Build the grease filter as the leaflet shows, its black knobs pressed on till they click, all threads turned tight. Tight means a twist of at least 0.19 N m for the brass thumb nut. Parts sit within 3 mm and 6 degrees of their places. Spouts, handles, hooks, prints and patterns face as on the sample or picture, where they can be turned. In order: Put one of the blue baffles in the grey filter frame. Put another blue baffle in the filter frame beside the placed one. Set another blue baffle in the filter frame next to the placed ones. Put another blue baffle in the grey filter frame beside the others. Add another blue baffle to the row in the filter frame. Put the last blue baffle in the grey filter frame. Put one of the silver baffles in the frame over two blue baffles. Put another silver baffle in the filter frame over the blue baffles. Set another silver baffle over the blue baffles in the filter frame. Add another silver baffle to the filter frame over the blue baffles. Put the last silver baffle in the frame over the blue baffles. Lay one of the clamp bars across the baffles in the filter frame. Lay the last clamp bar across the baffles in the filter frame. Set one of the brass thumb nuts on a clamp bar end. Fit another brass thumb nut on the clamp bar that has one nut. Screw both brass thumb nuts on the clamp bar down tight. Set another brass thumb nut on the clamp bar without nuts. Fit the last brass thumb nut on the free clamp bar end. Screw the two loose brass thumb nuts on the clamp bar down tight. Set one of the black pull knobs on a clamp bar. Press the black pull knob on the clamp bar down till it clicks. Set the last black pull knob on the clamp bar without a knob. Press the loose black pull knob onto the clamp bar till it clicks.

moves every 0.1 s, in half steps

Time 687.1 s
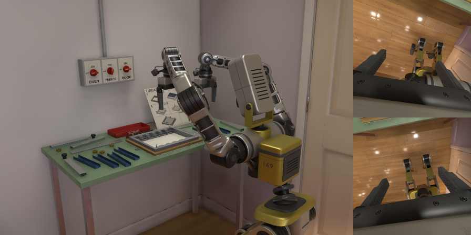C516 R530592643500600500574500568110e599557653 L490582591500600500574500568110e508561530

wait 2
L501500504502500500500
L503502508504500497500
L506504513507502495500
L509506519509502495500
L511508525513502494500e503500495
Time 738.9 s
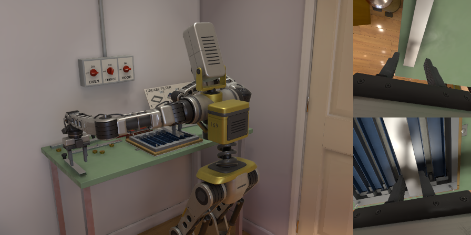C516 R493647695495600507579500561031e555572729 L379649603500600500580500559055e428591549

R500518500 L500542498
R500524500 L500548500
R500522498 L500540500
R503518495500502500500 L500528500
R505512493 L500520500
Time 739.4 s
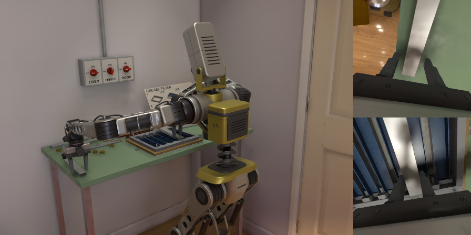C516 R494653695495600507579500561031e554575729 L379660603500600500580500559055e427592550

R505510495495500497500 L500510500
R502510498491500495500
R500512500491500493500
R500512500493500493500
R498506500495500497500 L500500500
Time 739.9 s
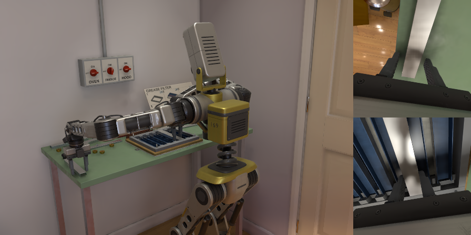C516 R494656694500600500579500561031e553577729 L379660603500600500580500559055e427592550

hold
hold
hold
R500500500500500500510 L500500500500500500460
R500500500500500500504 L500500500500500500460
L500500500500500500460
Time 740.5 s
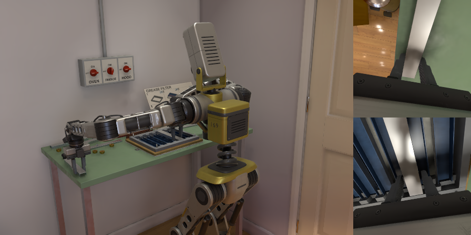C516 R494655694500600500579500561035e553578729 L379660603500600500580500559031e427592550

hold
R500488500 L500484500
R502468500 L500454500
R507448505 L511426509
R518438516e533462502 L527412523
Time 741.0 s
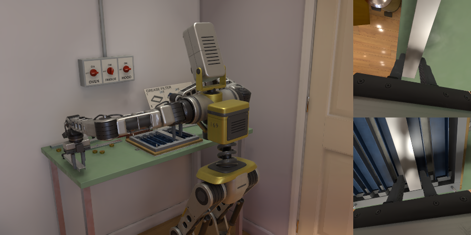C516 R494649695500600500579500561035e555575729 L380652603500600500580500559031e428591549

R537448531 L550428542500500502500
R557472547 L573460559
R570494555 L586488569
R573500559 L591498573502500500500
R566500552 L591500573504498499500
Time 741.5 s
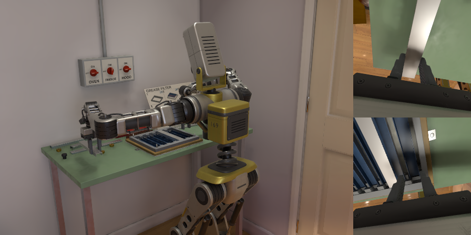C516 R509642707499600500579501561035e575572732 L399642618499600500580501560031e427591551

R556500543 L591500573
R539502531 L589500573502500502500e476502544
R518502516 L589500573502500502500e475502552
L589498573e474506562
L588502571502500500500e474512576
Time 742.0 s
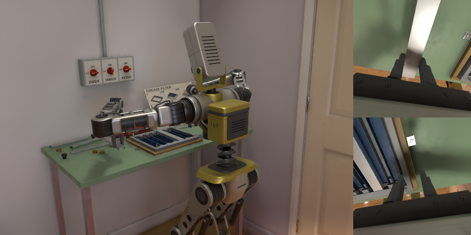C516 R517643713499600500579501561035e586574732 L420642636497600502580501560031e420593565

Re498492498 L589500573
L589500573502498502500
L591498573504498501500
L590502571
R500500500 L589500573
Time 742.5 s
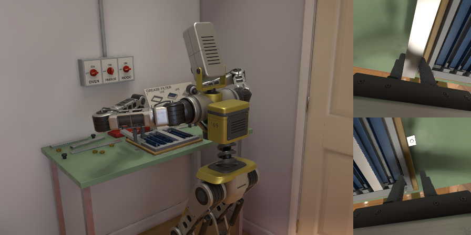C516 R517643713500600500579500561035e586573732 L444642655496600504579501561031e416595591

L589500573502500500500
L589498573504500501500
L588498571
L590502571
L588510571502498502500
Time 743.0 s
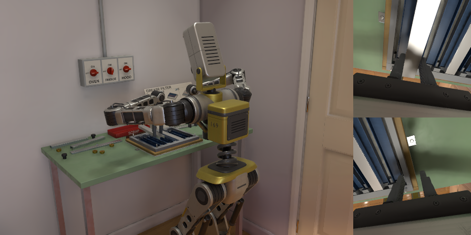C516 R517642713500600500579500561035e586573732 L467642674496600505579500561031e423597621

L580516566
L566524554
L545522534
L520512515
L505502503502500500500
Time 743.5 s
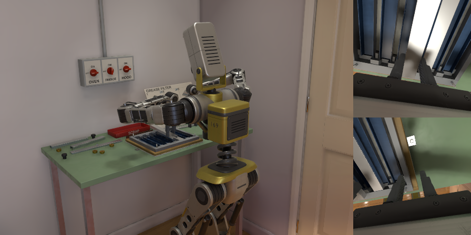C516 R517643713500600500579500561035e586573732 L485647688495600506579501562031e434600637

hold
hold
L500508500
L500516500
L500522500
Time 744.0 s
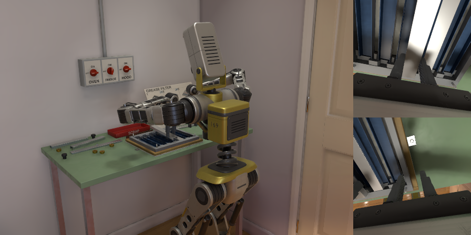C516 R517643713500600500579500561035e586573732 L485649688495600506579500562031e434601637

L500522500
L501518496
L505512493
L503510495495500497500
L502510498493500493500
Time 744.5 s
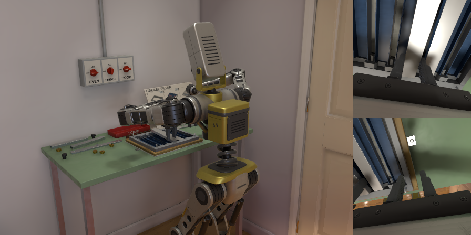C516 R517643713500600500579500561035e586573732 L485653687495600506579500562031e434604636

L500512500491500493500
L500512500493500495500
L500506500495500497500e500500500
Le498494500
hold
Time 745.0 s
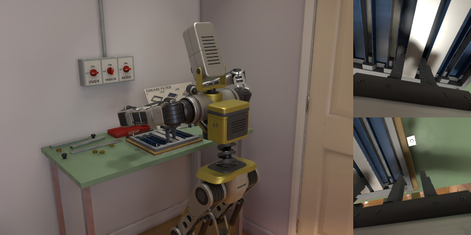C516 R517643713500600500579500561035e586573732 L485655687500600500579500562031e434604636

L500500500
L500500500500500500510
L500500500500500500504
hold
hold
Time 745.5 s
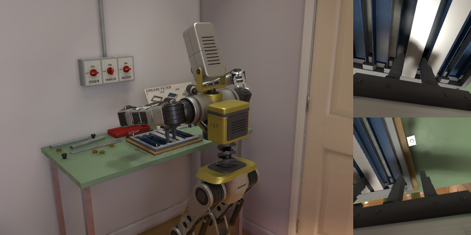C516 R517642713500600500579500561035e586573732 L485655687500600500579500562035e434604636

L500496500
L500480500
L496458501
L479442497
L457440492
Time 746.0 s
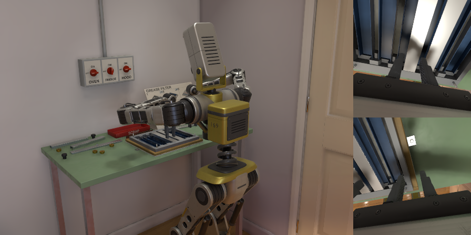C516 R517643713500600500579500561035e586573732 L484648687500600500579500562035e433601636

L427460484
L409482480
L400496479
L400500477
L400500477e469490436
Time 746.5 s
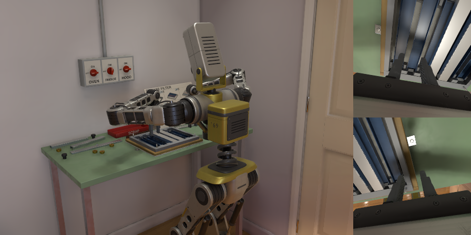C516 R517643713500600500579500561035e586573732 L463642683500600500579500562035e423598621

L398500479
L398500479
L398502479
L400500479
L404500479
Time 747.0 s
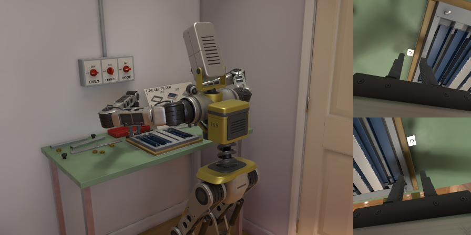C516 R517643713500600500579500561035e586573732 L436642677500600500579500562035e418596606

L417500481
L433500485
L463500493
L488500498
hold
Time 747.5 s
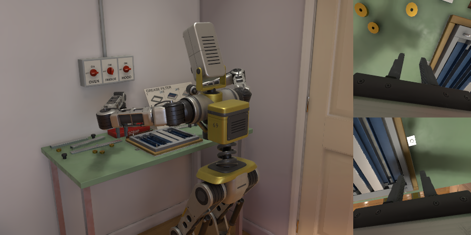C516 R517643713500600500579500561035e586573732 L419642673500600500579500562035e417596602

hold
B500500504
B500500515
B500500530
R498500498 L498500498 B500500545
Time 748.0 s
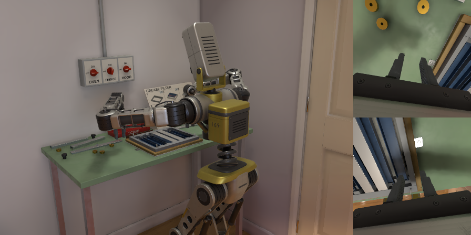C516 R511643712500600500576500565035e581573734 L416642666500600500575500566035e418596596

B500500557
R498500498 L500500498 B500500566
L500500498 B500500572
B500500573
B500500570
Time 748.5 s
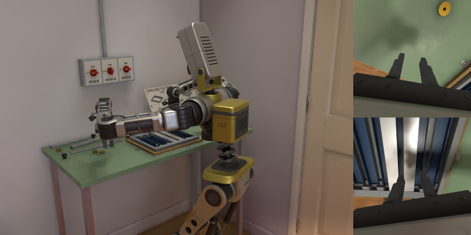C516 R488643701500600500557500582035e551573739 L407642632500600500556500583035e426596567

B500500563
B500500554
B500500541
L500500502 B500500525
R500500502 B500500510
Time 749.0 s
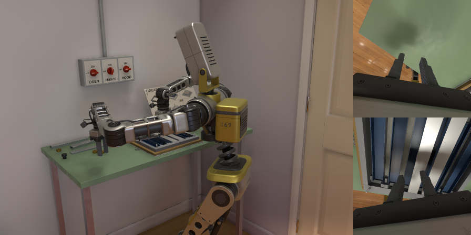C516 R475643691500600500543500590035e528573739 L406642611500600500542500591035e436596547

R503500504 L501500504 B501500506
B502500512
R500500500 B504500523
R498500498 B505500533
R498500498 L500500498 B506500542
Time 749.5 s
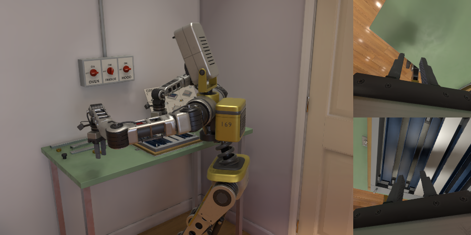C516 R468643687500600500536500593035e519573739 L406642602500600500535500594035e440596541

B508500549
R500500498 L500500498 B509501556
B510501563
L500500498 B511501569
B512501574
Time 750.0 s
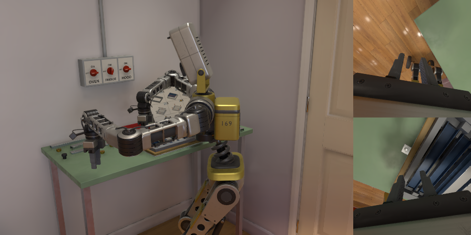C516 R451643672500600500517500599035e489573732 L407642576500600500516500599035e453596522

R500500500500498500500 B512501578
B512501581
L502500498 B513501583
B513501583
B513501583
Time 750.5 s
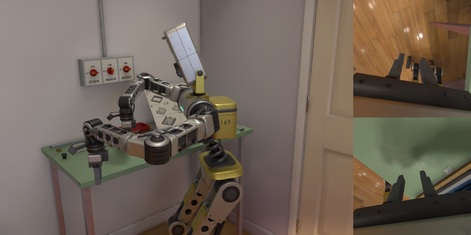C516 R430643642500600500483500599035e450573713 L419642536500600500483500599035e478596502

B513501582
B512501579
B512501575
B511500571
B510500566
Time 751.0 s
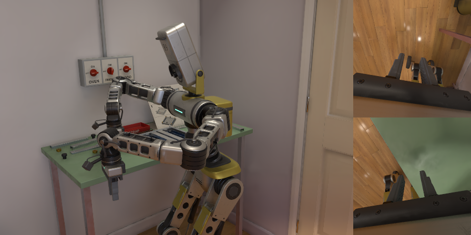C516 R421643611500600500457500590035e419573685 L440642507500600500456500590035e507596490

L498500502 B509500560
B508501552
B507501545
B506500536
B505500527
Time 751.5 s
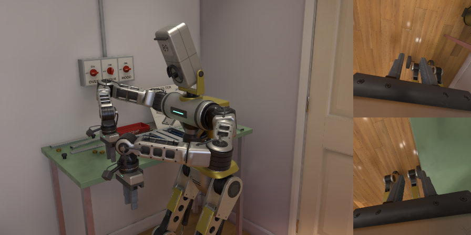C516 R420642592500600500442500581035e405573662 L456642493500600500442500581035e526596488

R498500502500502500500 L498500502 B503500518
L498500500 B501500509
L498500500
hold
hold
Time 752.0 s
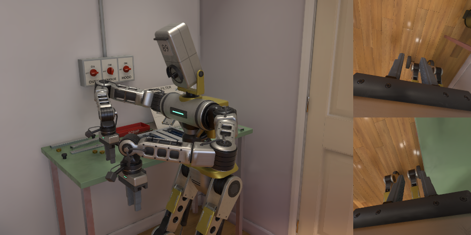C516 R420643590500600500441500581035e402573658 L458642491500600500440500580035e530596488

R500500500
hold
hold
R500500500500500500521
R500500500500506500500
R500500500500532500500
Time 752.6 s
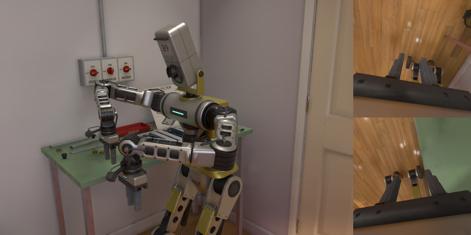C516 R420642590500600500444500583056e402573658 L458642491500600500440500580035e530596488

R500500500500562500500
R500500500500590500500
R500500500500606500500e502490498
R500500500500612500500
R500500500500614500500
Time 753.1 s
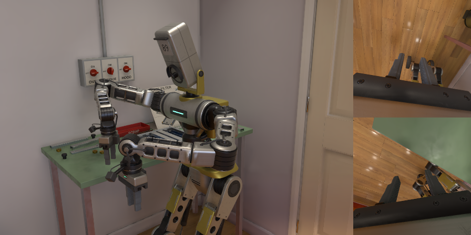C516 R420642590500600500528500596056e403572658 L458642491500600500440500580035e530596488

R500500500500614500500e502492500
R500500500500614500500
R500500500500614500500
R500500500500616500500e502490500
R500500500500616500500
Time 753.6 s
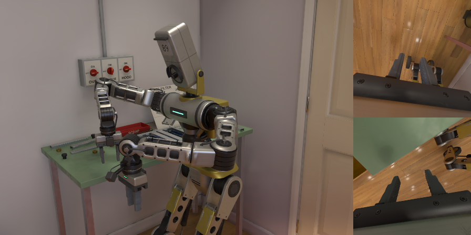C516 R420643590500600500594500533056e403570658 L458642491500600500440500580035e530596488

R500500500500614500500
R500500500500614500500e504488497
R500500500500614500500
R500498500500614500500
R500500500500614500500
